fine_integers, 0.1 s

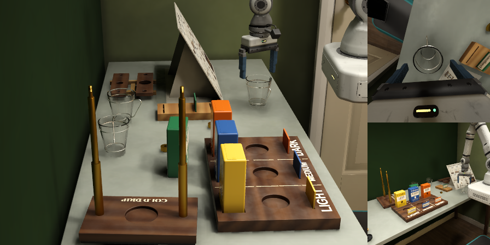R 383 -26 118, 0 0 -100, 83 56 0, 110. Base. Camera 533 1732 685, 5 -92 -39, -100 -5 -1
38330,-2614,11844,14763,27709,58,11000,0,0,0

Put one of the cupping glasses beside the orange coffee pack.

38308,-2561,11376,14742,27711,44,11000,3,1,0
